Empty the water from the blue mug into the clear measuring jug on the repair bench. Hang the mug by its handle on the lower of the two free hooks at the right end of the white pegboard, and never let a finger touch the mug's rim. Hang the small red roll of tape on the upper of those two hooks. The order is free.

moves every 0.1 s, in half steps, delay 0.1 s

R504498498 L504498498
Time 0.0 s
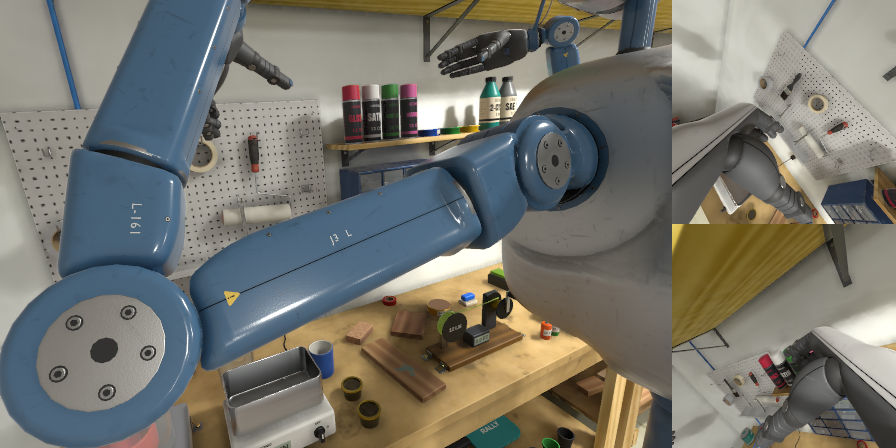C516 R599455535412535468461485591136t521485675i530648677m506649678r482650673l460647646e701545537 L459481429530548583594471483136t521515675i530352677m506351678r482350673l460353646e458535309

hold
Li501500500m501500500r500515502l500503502
Li503500500m502500500r501559491l502531509
Lm503500500r502584459l509576494
Li503499500r503573424l511587455
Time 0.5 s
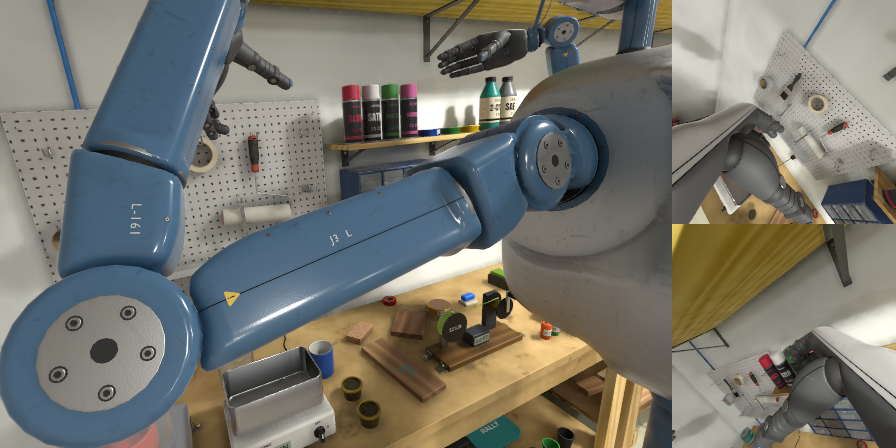C516 R599455535412535468461485591136t521485675i530648677m506649678r482650673l460647646e701545538 L459481429530548583594471483136t521515675i532352677m507351678r483389671l461372653e458535309

Lr501535432l506557432
Lr501507462l502518450
Lr501500491l501500480
Lr501500498l501498494
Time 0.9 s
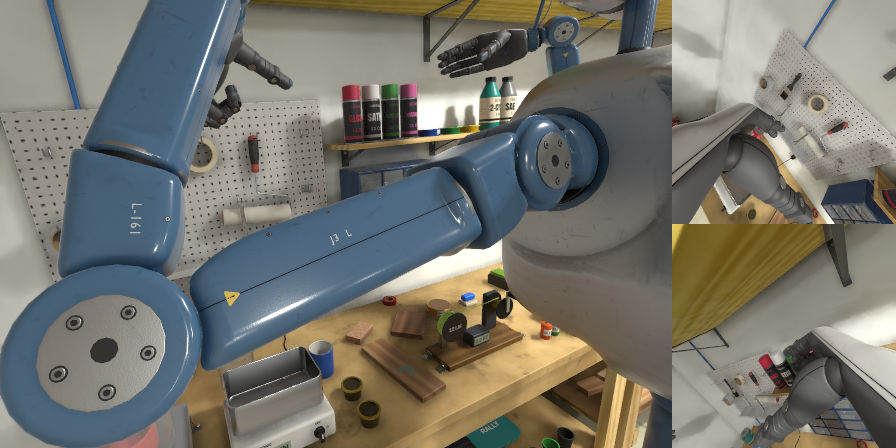C516 R599455535412535468461485591136t521485675i530648677m506649678r482650673l460647646e701545538 L459481429530548583594471483136t521516675i534352677m509351678r485443595l469446590e458535309

Ll501498495
L503500500
L500502500
L496508499500498500500
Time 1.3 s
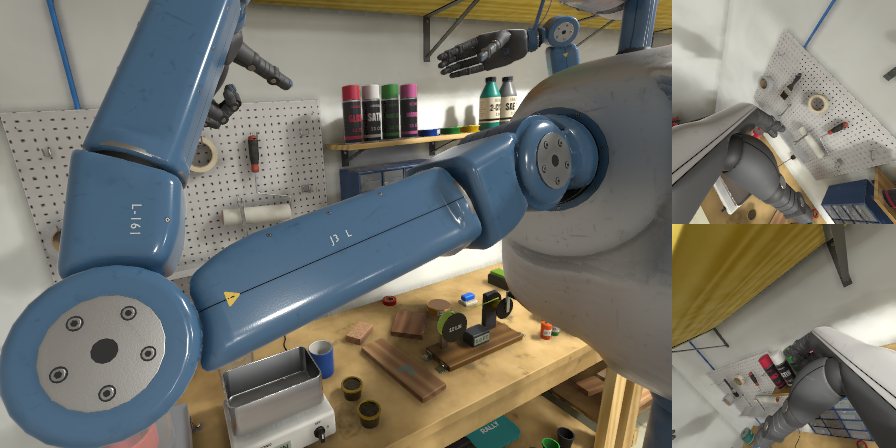C516 R599455535412535468461485591136t521485675i530648677m506649678r482650673l460647646e701545538 L459481429530548583594471483136t521516675i534352677m509351678r486443594l470444585e458535309

L490512500498498499500
L488516503498498499500
L485520503497498498500e499512504
L482526504496496499500e498516509
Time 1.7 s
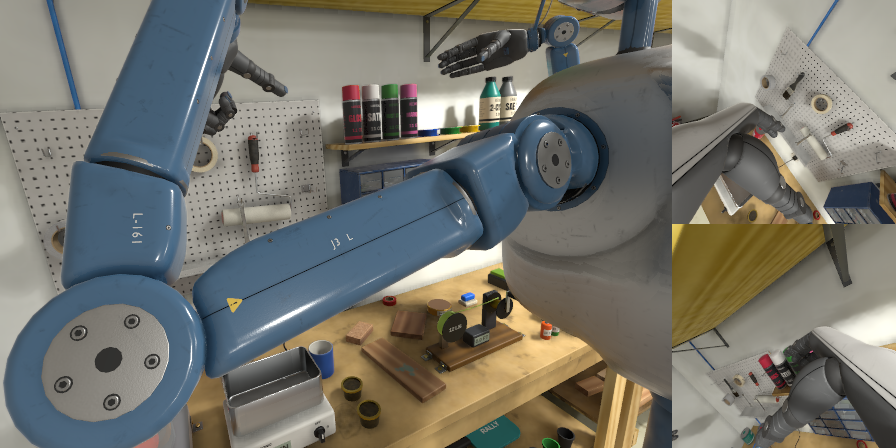C516 R599455535412535468461485591136t521485675i530648677m506649678r482650673l460647646e701545538 L456485430529549582594470485136t521516675i534352677m509351678r486443594l470444585e459537309

L478530506496496499500e500518507
L477536507496496499500e502522504
L476540509497494498500e502522507
L474544511494494498500e501524508
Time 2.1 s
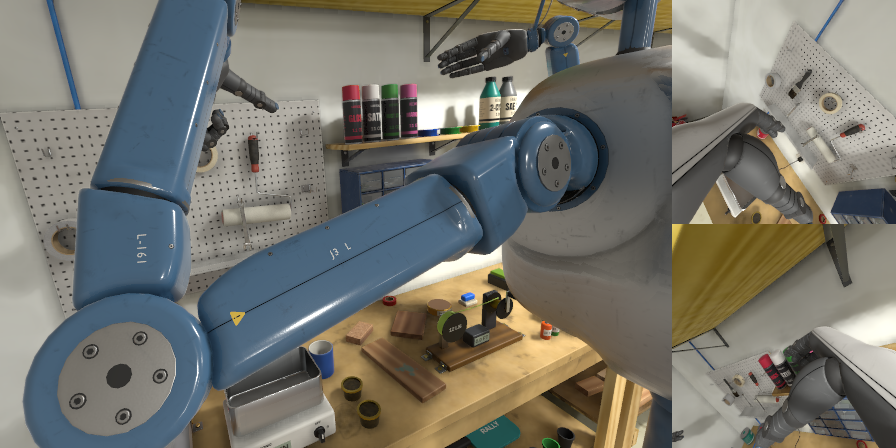C516 R599455535412535468461485591136t521485675i530648677m506649678r482650673l460647646e701545538 L450492432528551582594468488136t521516675i534352677m509351678r486443594l470444585e459542310

L473550509494496498500e503526512
L473554512492496497500e503528510
L473560515492496497500e502530514
L474566518491496498500e502532517
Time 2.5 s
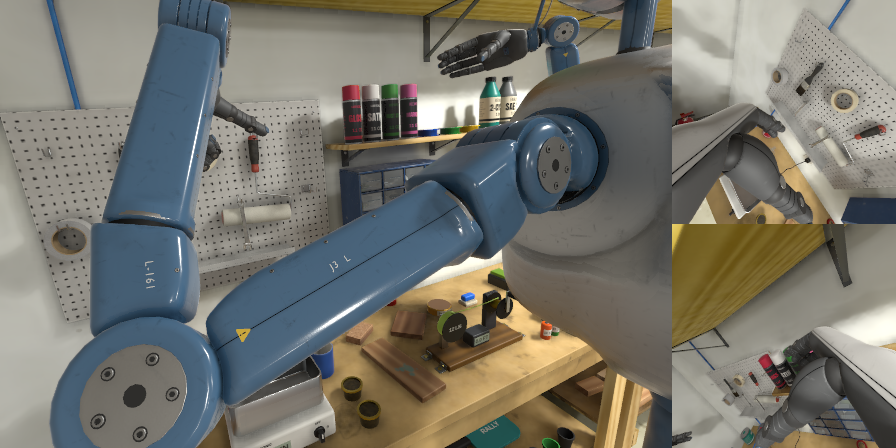C516 R599455535412535468461485591136t521485675i530648677m506649678r482650673l460647646e701545537 L443504435527554580593465492136t521516675i534352677m509351678r486443594l470444585e460549312

L474570521491496498500e504534518
L477574523491496498500e505534519
L482580527490496497500e505538524
L485584529490498497500e505538526
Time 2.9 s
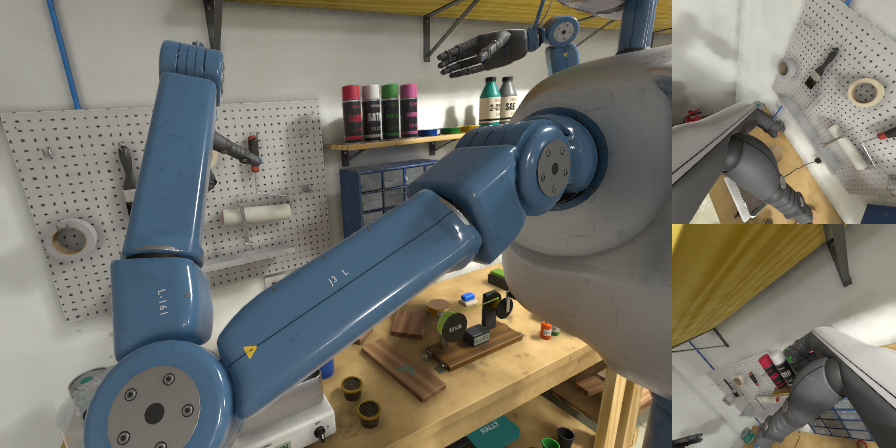C516 R599455535412535468461485591136t521485675i530648677m506649678r482650673l460647646e701545538 L437521440527559576593463496136t521516675i534352677m509351678r486443594l470444585e461557316

L490586533487500497500e504538528
L496588535487500497500e503536532
L501590538488502496500e505540536
L506592545486504495500e502536540
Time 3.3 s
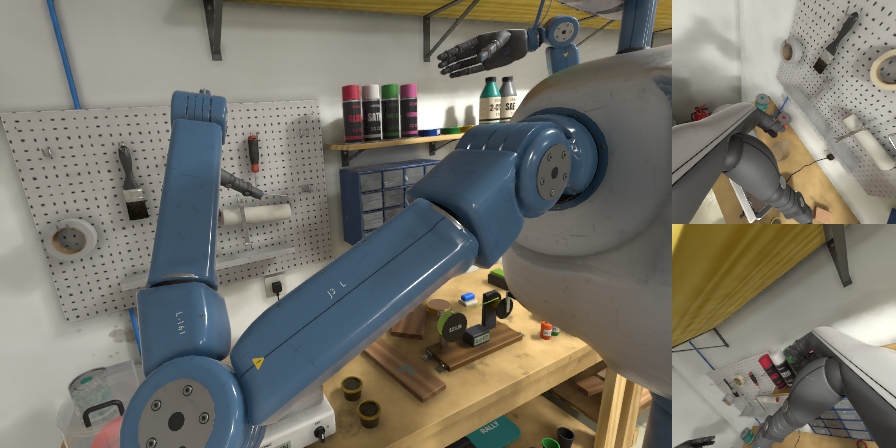C516 R599455535412535468461485591136t521485675i530648677m506649678r482650673l460647646e701545538 L434540447529565571591460499136t521516675i534352677m509351678r486443594l470444585e463567322

L511592549486504495500e501532541
L517592551488506493500e502532544
L523592553486508492500e502532550
L527592556485510493500e501528554
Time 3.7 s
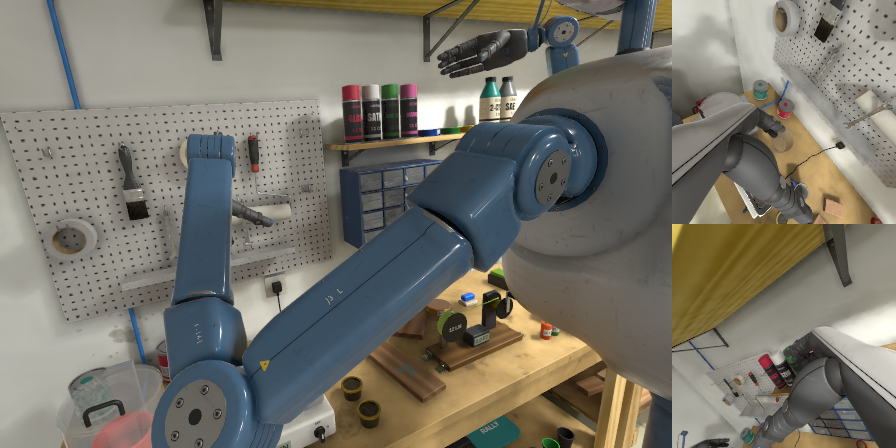C516 R599455535412535468461485591136t521485675i530648677m506649678r482650673l460647646e701545538 L436561458536569562589454499136t521516675i534352677m509351678r486443594l470444585e464575331

L533592558485510493500e500528556
L539592558485510493500e501528558
L545590560485512493500e503526562
L549586560484514495500
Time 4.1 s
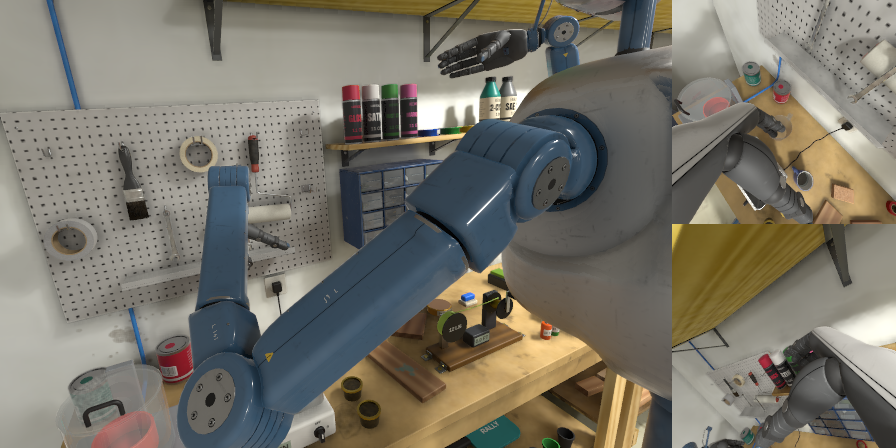C516 R599455536412535468461485591136t521485675i530648677m506649678r482650673l460647646e701545538 L443582470545574550586449497136t521516675i534352677m509351678r486443594l470444585e464581342

L556586558484516498500
L560584556483516499500
L563584556483516499500e505518569
L566580555484516501500e505512569
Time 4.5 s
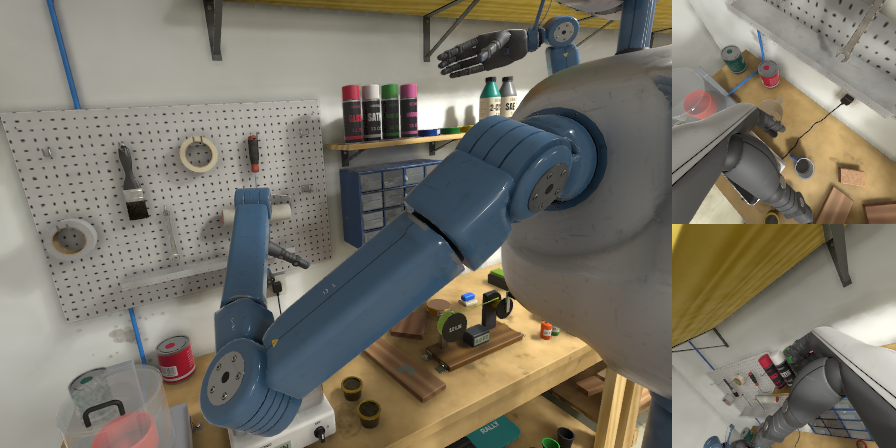C516 R599455536412535468461485591136t521485675i530648677m506649678r482650673l460647646e701545538 L456602483553578534584446493136t521516675i534352677m509351678r486443594l470444585e465586355

L568576552485518503500e505510569
L569572548484520505500e505508572
L568570542482520507500e507506573
L568566539483518509500e508502572
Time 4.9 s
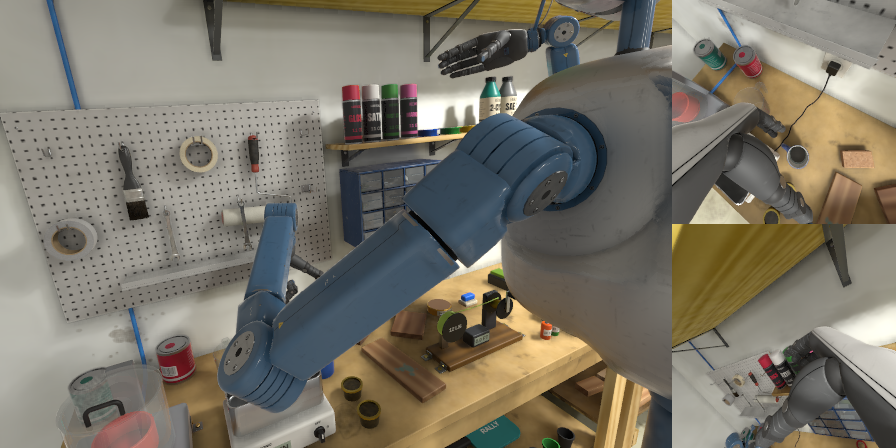C516 R599455536412535468461485591136t521485675i530648677m506649678r482650673l460647646e701545538 L470619493555582515584446488136t521516675i534352677m509351678r486443594l470444585e466588369

L566564535483520509500e508500572
L561560532484520511500e509498570
L558556529486520512500e511496569
L553552523485520513500e511492569
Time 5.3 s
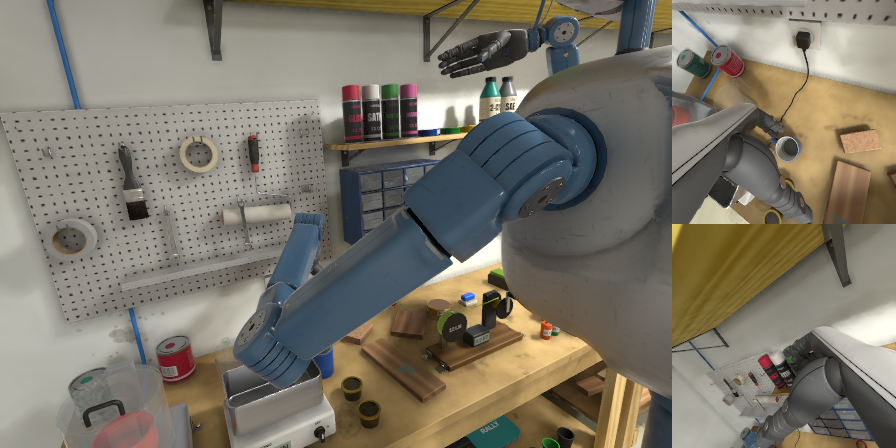C516 R599455536412535468461485591136t521485675i530648677m506649678r482650673l460647646e701545538 L483634500549587496585451482136t521516675i534352677m509351678r486443594l470444585e468588384

L548550519483520515500e509490567
L544546518485520516500e510488566
R501498496 L536540515487520517500e511486561
L531536512487520517500e512484560
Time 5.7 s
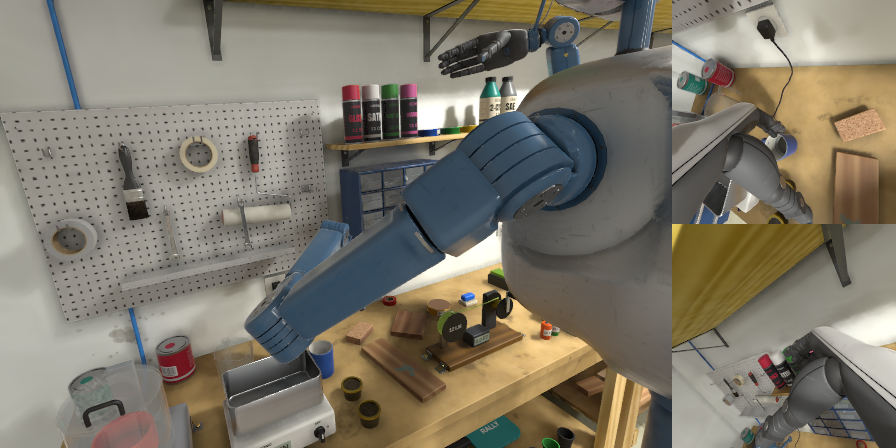C516 R599455536412535468461485591136t521485675i530648677m506649678r482650673l460647646e701545538 L493645504537590477587458475136t521516675i534352677m509351678r486443594l470444585e470586397

L526534509488518519500e512484557
L520532507488518519500e512484557
L512528507488518519500e511482554
L508522506490518520500e513480553
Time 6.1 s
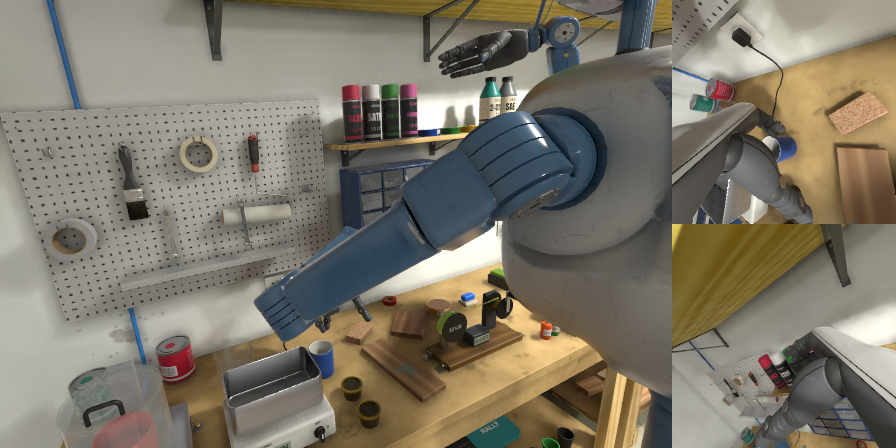C516 R599455536412534468461485591136t521485675i530648677m506649678r482650673l460647646e701545538 L497654506518591462588468465136t521516675i534352677m509351678r486443594l470444585e472581411

L502518507490516520500e512478550
L499516504490514520500e512480547
L494514505493514520500e512480544
L491510506493514520500e511480541
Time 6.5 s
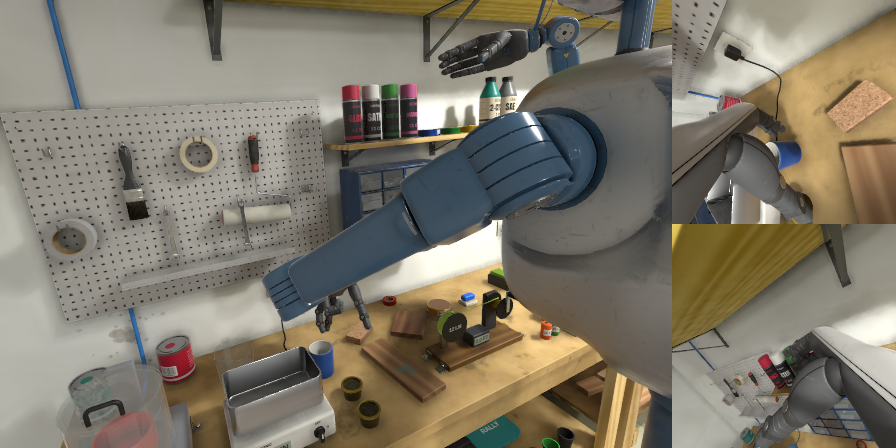C516 R599455536412534468461485591136t521485675i530648677m506649678r482650673l460647646e701545538 L496657507502589455588477458136t521516675i534352677m509351678r486443594l470444585e474578419

L489506504493514520500e512480540
L488504503494512518500e512482537
L485502503493510515500e512480534
L483500502493510515500e511482531
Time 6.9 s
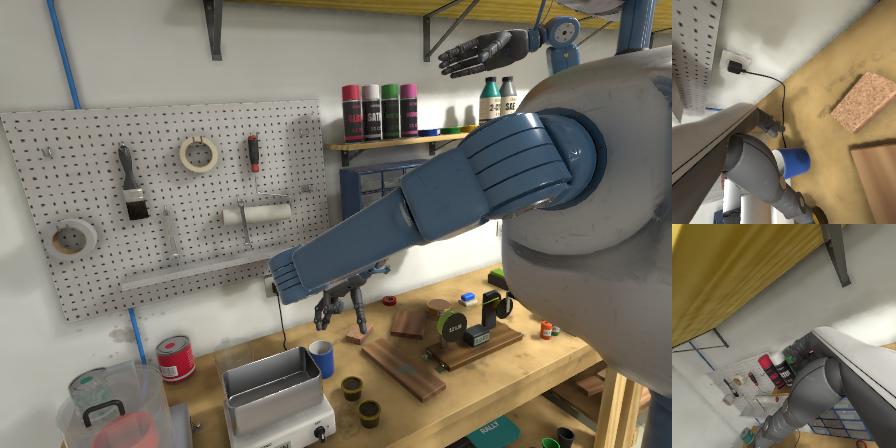C516 R599455536412534468461485591136t521485675i530648677m506649678r482650673l460647646e701545538 L493659509485586450586486451136t521516675i534352677m509351678r486443594l470444585e475574426

L485498503495510516500e513484530
L485498503496508515500e512486527
L485496503496506512500e509486524
L485496503497506510500e509488522
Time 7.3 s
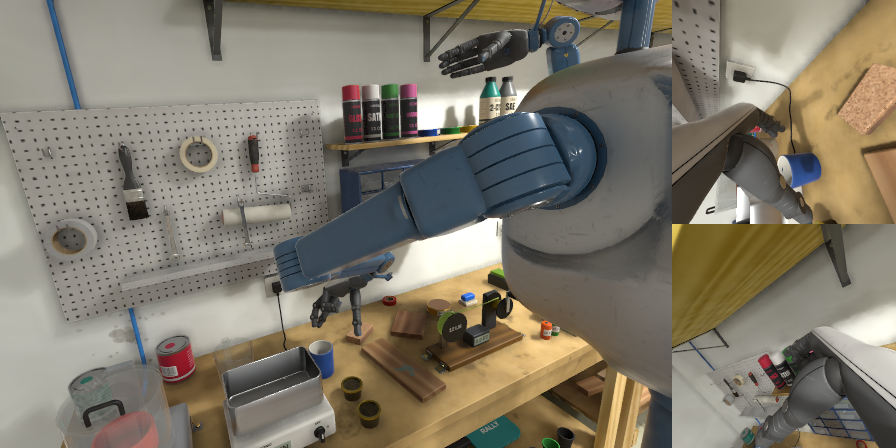C516 R599455536412534468461485591136t521485675i530648677m506649678r482650673l460647646e701545537 L489659510473581448584494446136t521516675i534352677m509351678r486443594l470444585e477570431

L488494503497506510500e510490520
L489494501498506509500e509492517
L490496500500504507500e507494513
L491496498499502504500
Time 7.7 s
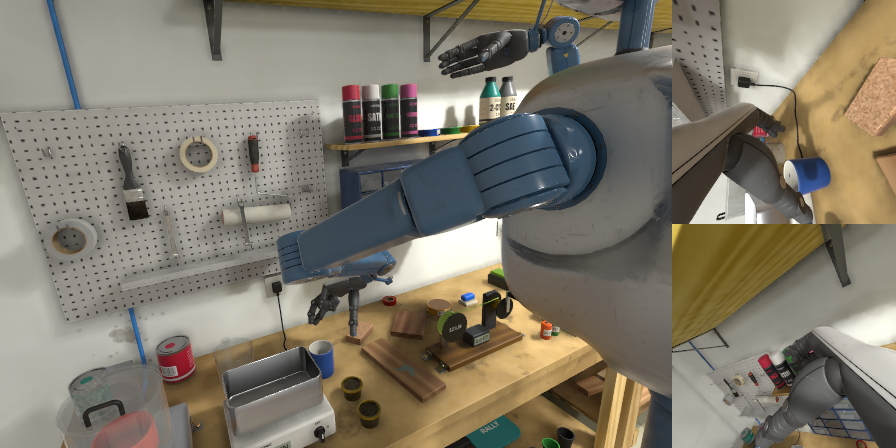C516 R599455536412534468461485591136t521485675i530648677m506649678r482650673l460647646e701545538 L486658511465578448582498443136t521516675i534352677m509351678r486443594l470444585e478567434

L494496498499502504500
hold
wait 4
L499498494
hold
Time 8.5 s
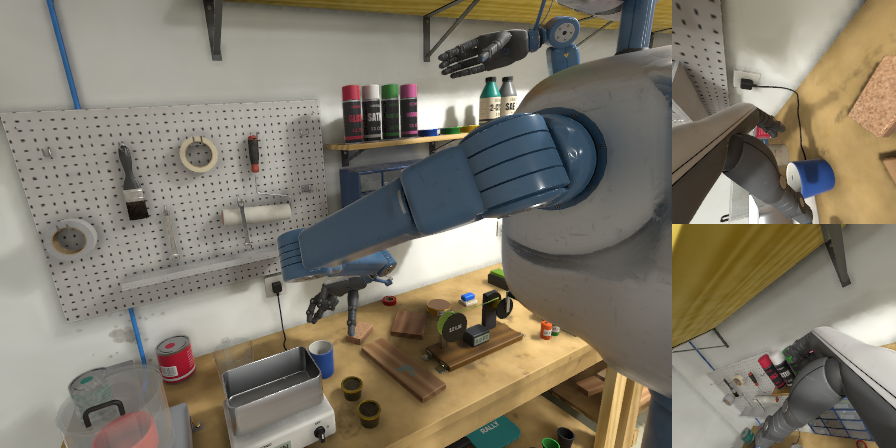C516 R599455536412534468461485591136t521485675i530648677m506649678r482650673l460647646e701545537 L485658512462576448581500442136t521516675i534352677m509351678r486443594l470444585e478567435

hold
L498496496
hold
L498498496t500498501i500502501m500502500
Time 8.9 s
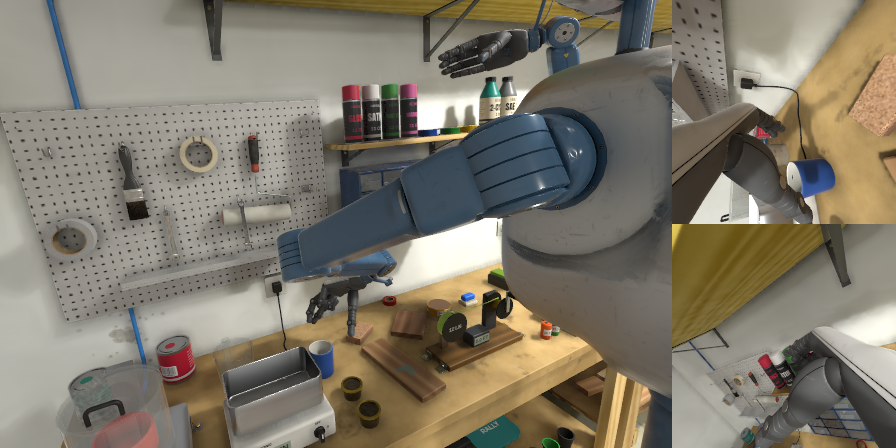C516 R599455536412534468461485591136t521485675i530648677m506649678r482650673l460647646e701545537 L485657511462576448581500442136t521516675i534352677m509351678r486443594l470444585e478566435

L499504492t500495501i500506501m500505500
L497510488499500502500t500492502i500509501m500508500
L495516481t500490501i500510500m500510500
L493520477497500500500t500489500i500509499m500511500
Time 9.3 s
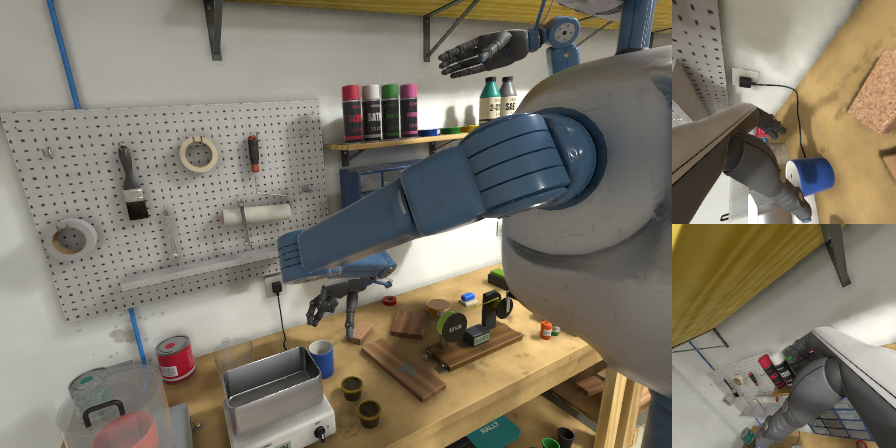C516 R599455536412534468461485591136t521485675i530648677m506649678r482650673l460647646e701545537 L484659510462576447581500442130t521510677i534360679m509357678r486443594l470444585e478567434

L488526473497498500500i500510500m500511500
L486528472498498503500i500504500m500505500
L486530472t500498498i500504500m500505500e504510495
L485528473499500502500t500497500i500502500m500504500
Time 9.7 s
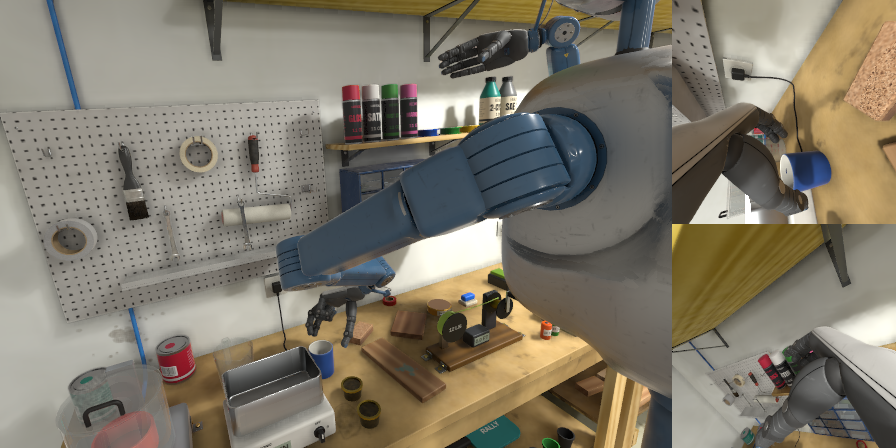C516 R599455536412534468461485591136t521485675i530648677m506649678r482650673l460647646e701545538 L482665505461574445582500443110t522500676i534370678m509368678r486443594l470444585e477570432

L484526475497500500500i500499500m500501500l500500499
L485526476t500491501i500503500m500503500r500499498l500500498
L487522477499500502500t500498500i500501500m500501500r500500499l500500499
L489520479t500497500m500502500
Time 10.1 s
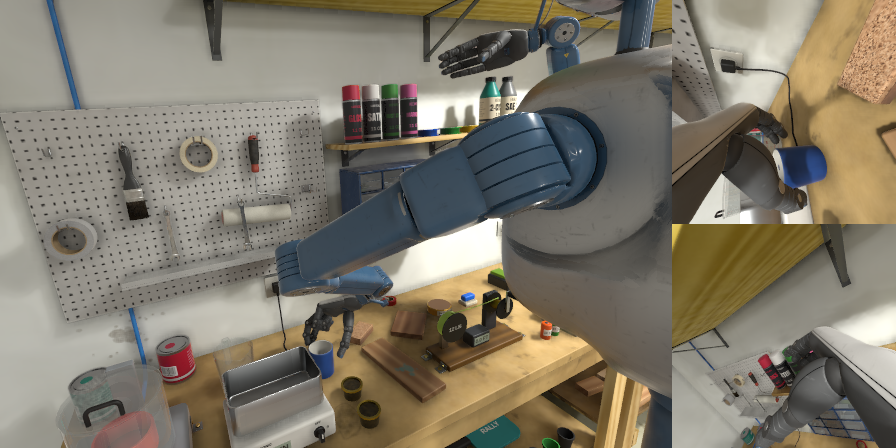C516 R599455536412534468461485591136t521485675i530648677m506649678r482650673l460647646e701545537 L479671500461573444582500443101t522494677i534372678m509372678r486443593l469444584e477572429

L489518481t500502500r500500501
L489514484
L493510487499500502500
L496508489
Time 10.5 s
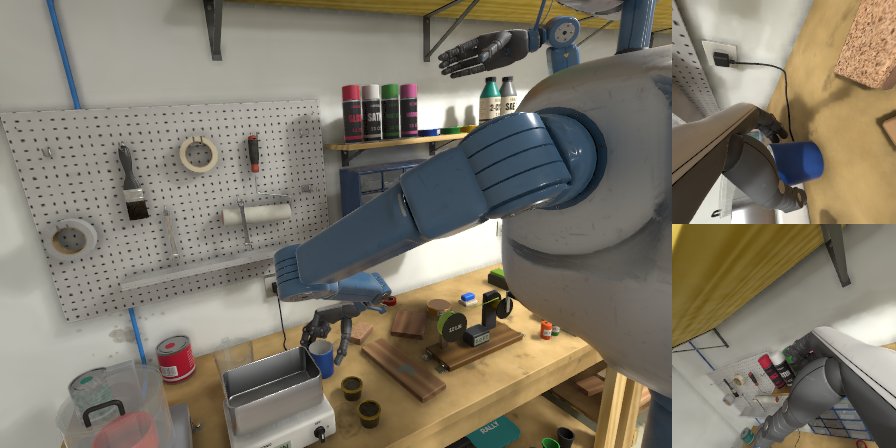C516 R599455536412534468461485591136t521485675i530648677m506649678r482650673l460647646e701545537 L476675497460572444582500443101t522495677i534372678m509373678r486443594l469444584e476574427

L496508492
L496504492
hold
L500500497
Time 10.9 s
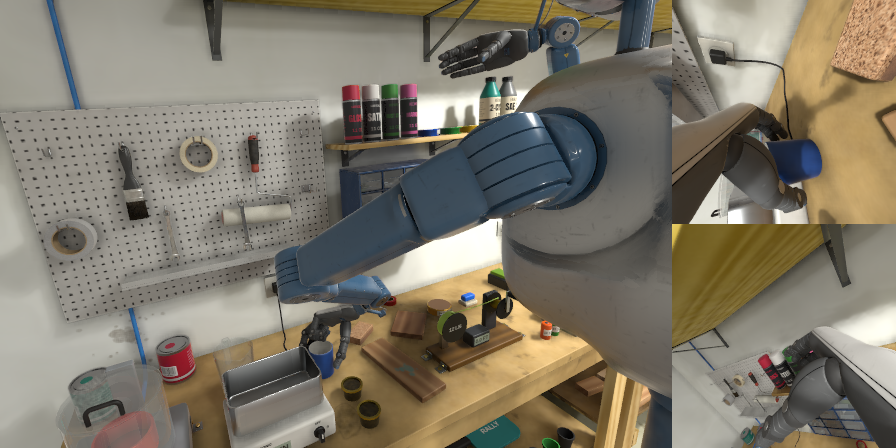C516 R599455536412534468461485591136t521485675i530648677m506649678r482650673l460647646e701545537 L476677495460572443582500443101t522495677i534372678m509373678r486443594l469444584e477575427

hold
L500498497
Li500501500m500502500
Lt500497500i500505500m500505500
Lt500493500i500508500m500508500
Lt500490500i500510500m500510500
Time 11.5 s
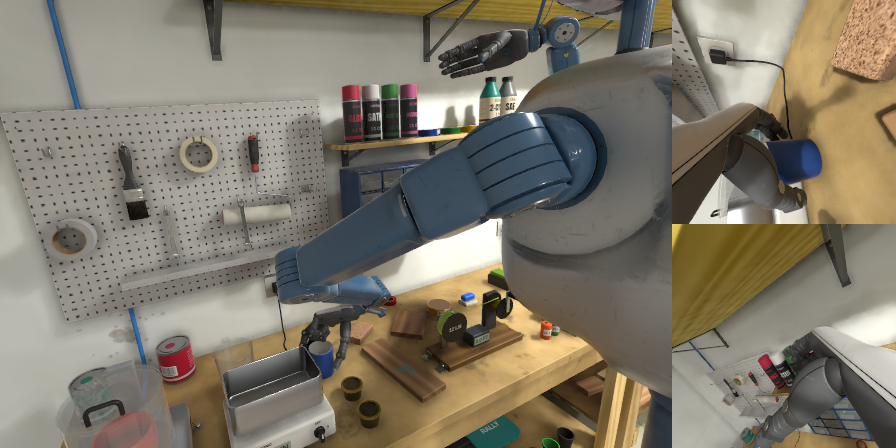C516 R599455536412534468461485591136t521485675i530648677m506649678r482650673l460647646e701545537 L476677495460572443582500443099t522495677i534374678m509375678r486443594l469444584e477575426

Lt500490500i500511500m500511500
Lt500490500i500511500m500511500
Lt500491500i500511500m500511500
Lt500498500i500505500m500505500
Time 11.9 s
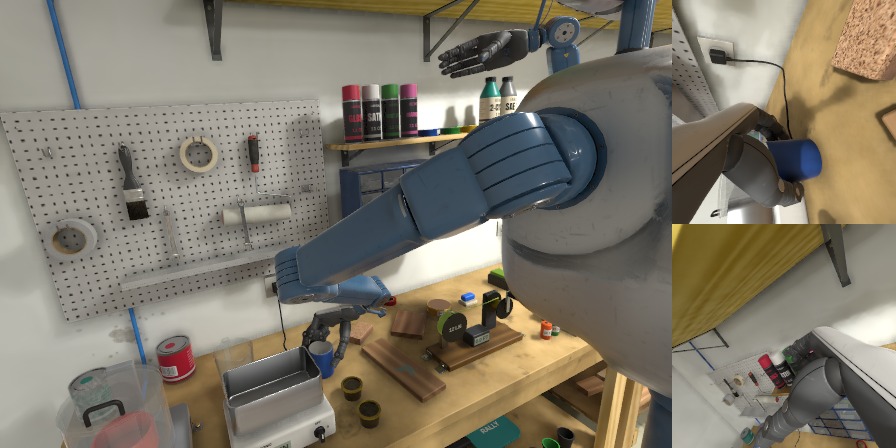C516 R599455536412534468461485591136t521485675i530648677m506649678r482650673l460647646e701545537 L475677495460572443582500443075t522483677i534387678m508388678r486443594l469444584e477575426

Lt500497499i500502499m500501499r500500499
Lt501485498i499505499m500504498r500499496l501500497
Lt501475496i499510498m500509497r500500496l501499496
Lt501474497i499512499m500511498r500500496
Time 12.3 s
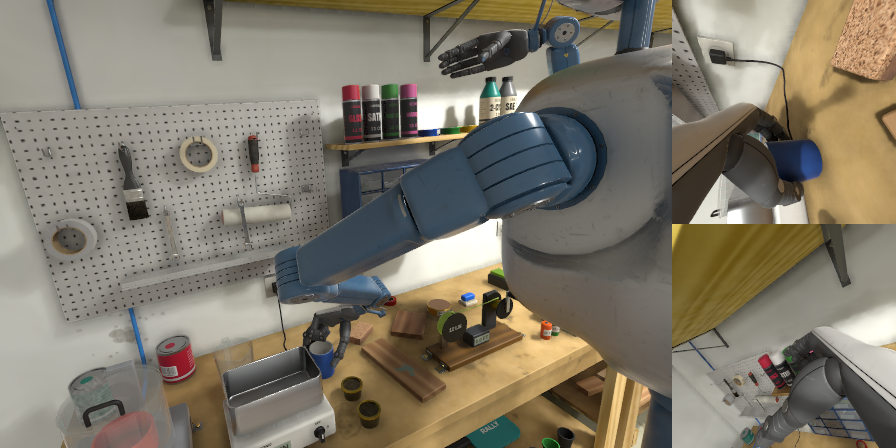C516 R599455536412534468461485591136t521485675i530648677m506649678r482650673l460647646e701545537 L475677495460572443582500443071t522483677i534389678m509390678r486443593l469444584e477575426

Lt501473496i499515498m500514497r500500496l501499496
Lt501473496i499516498r500500496
Lm500514497r500499496l501499497
Lr500499496l500499497
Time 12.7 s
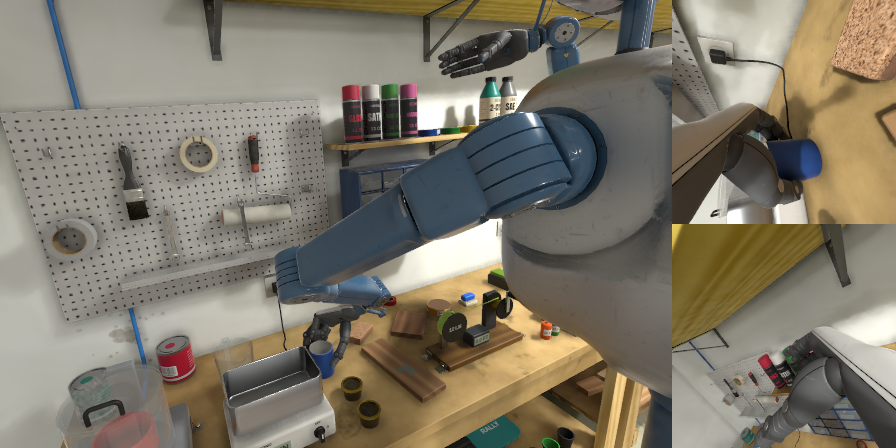C516 R599455536412534468461485591136t521485675i530648677m506649678r482650673l460647646e701545537 L476677495460572443582500443069t522481676i534390678m509391678r486443587l470443578e477575426

hold
L500496497r500499496l500499497
L498486499
L496472499501502498500r499499497l500499497
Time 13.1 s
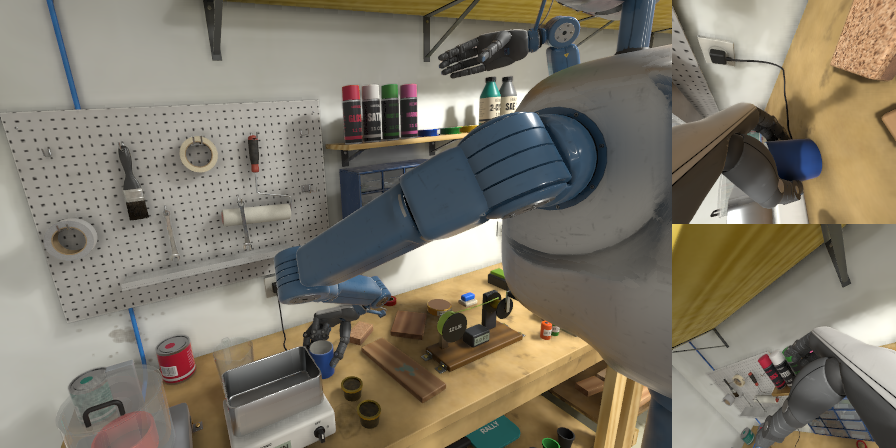C516 R599455536412534468461485591136t521485675i530648677m506649678r482650673l460647646e701545537 L476677495460572443582500443069t522481676i534390678m509391678r486442583l470442575e477575426

L489456501501508498500e477470497
L479446504501514498500r499498498e466458492
L461436511504522498500e456450479
L446436514505528496500e448444465
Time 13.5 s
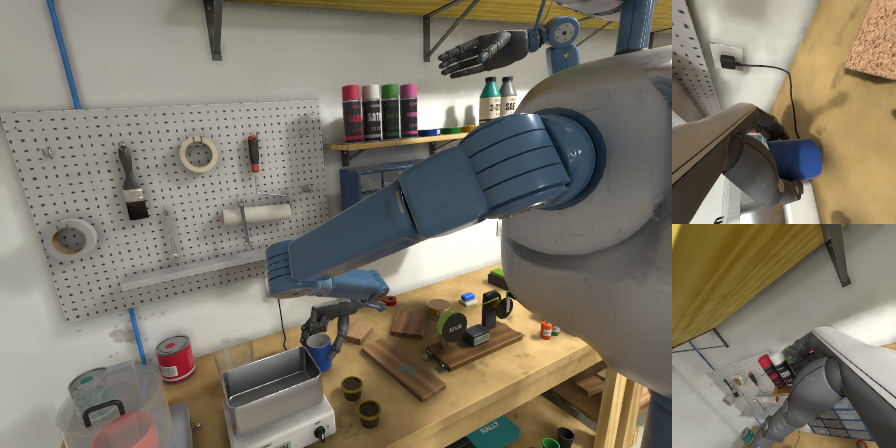C516 R599455536412534468461485591136t521485675i530648677m506649678r482650673l460647646e701545538 L473669497457573447578500438069t522481676i534390678m509391678r486441580l469441573e471569424

L429442517505530494500e446442456
L420450519506530492500e449446451
L417458517506528495500e455450450
L423466512506524495500e462460451
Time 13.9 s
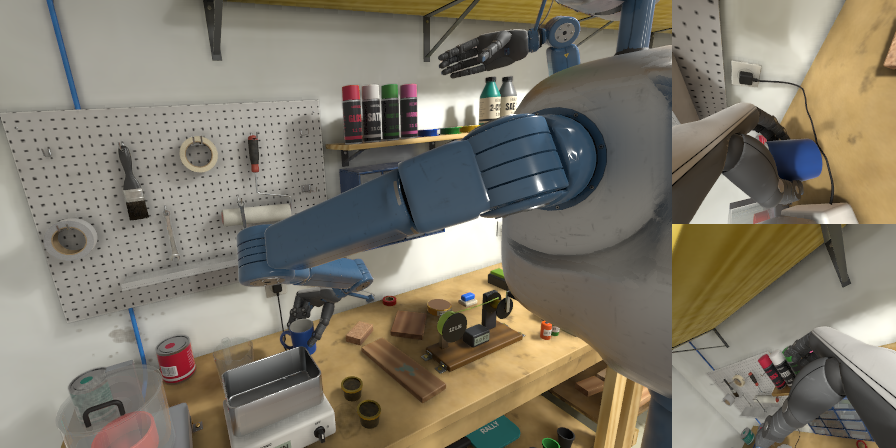C516 R599455536412534468462485591136t521485675i530648677m506649678r482650673l460647646e701545537 L459658501449576460563500422069t522481676i534390678m509391678r485440580l469441572e459557415

L432472506506522495500e470468454
L442472503506520495500e474472458
L454476498507516498500e481480463
L464478495507512498500e484484468
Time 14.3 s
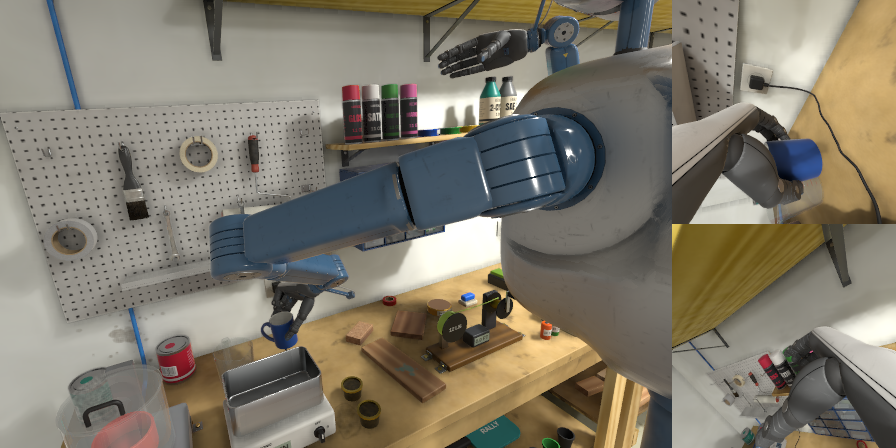C516 R599455536412534468461485591136t521485675i530648677m506649678r482650673l460647646e701545537 L444652504446579471549501413069t522481676i534390678m509391678r485440580l469441572e452549404

L473482492504508498500e488484476
L482486494504506498500
hold
hold
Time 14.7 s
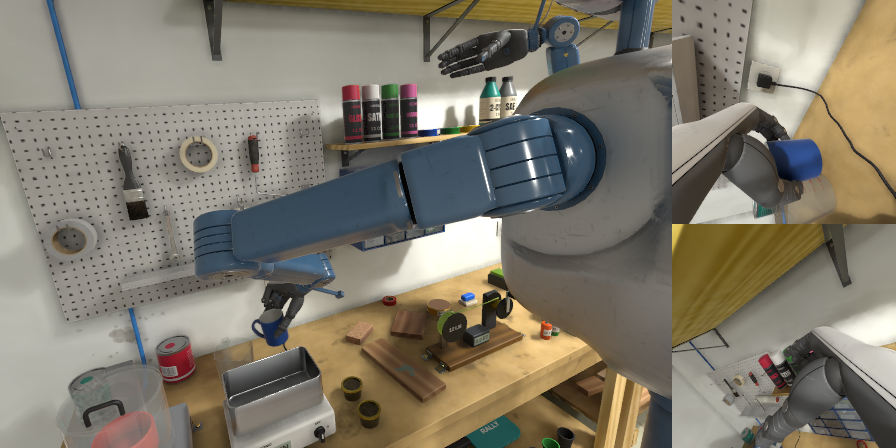C516 R599455535412534468461485591136t521485675i530648677m506649678r482650673l460647646e701545537 L438649504445581477542503409069t522481676i534390678m509391678r485440580l469441572e449545397

L501496498
hold
L501494496
L496492489504502495500
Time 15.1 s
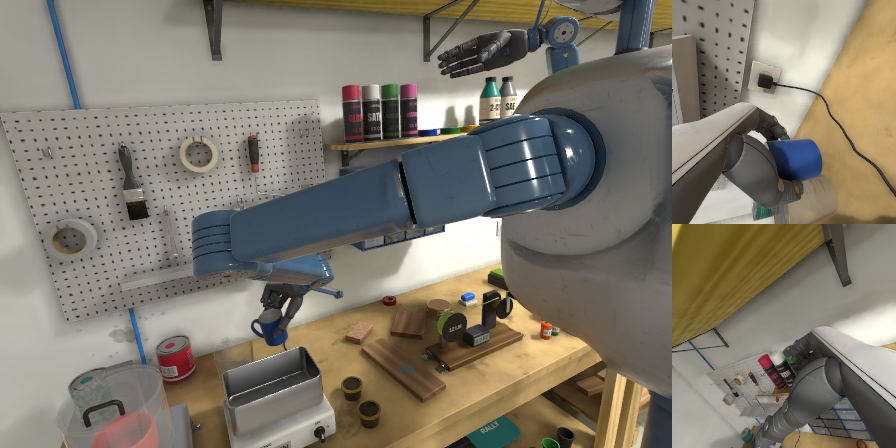C516 R599455536412535468461485591136t521485675i530648677m506649678r482650673l460647646e701545537 L437649504445581478542504409069t522481676i534390678m509391678r485440580l469441572e449545396

L488488483507504490500
L477482475513506483500
L470476470518508476500
L467472467521510473500
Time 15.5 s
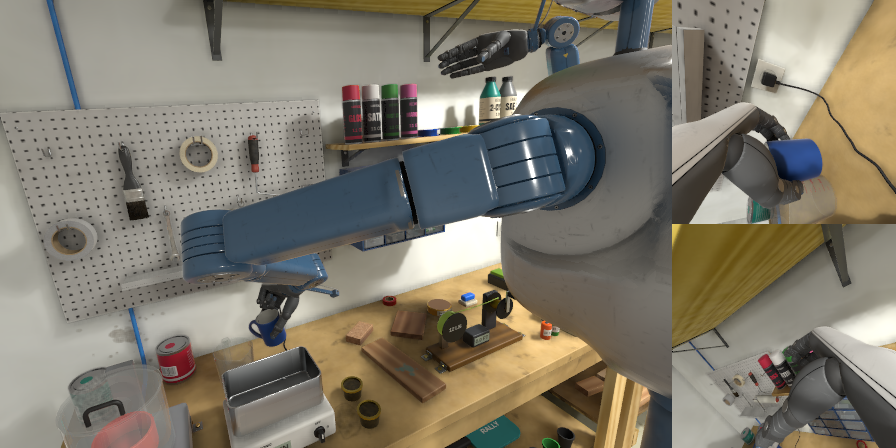C516 R599455536412534468461485591136t521485675i530648677m506649678r482650673l460647646e701545537 L434647501452587485539506408069t522481676i534390678m509391678r485440580l469441572e445541383

L469472471523508470500
L474474478523506470500
L479476481522506471500e494478445
L485478486519504475500
